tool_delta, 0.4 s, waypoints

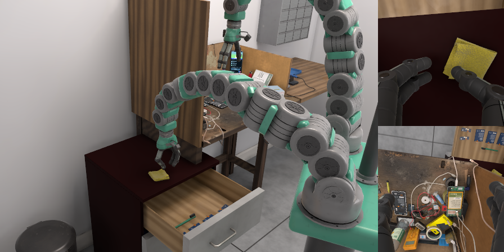R 197 451 1558, 0 100 0, -58 0 -81, 126, tips 0 -75 146, 12 74 147, -12 74 147. L -59 866 1378, 6 100 3, -80 7 -60, 27, tips 0 23 145, 12 -21 147, -12 -21 147. Camera 1537, 2 44 90, 100 -4 0

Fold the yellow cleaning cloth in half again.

L499509516497508447492t500496500i500504501m500503500
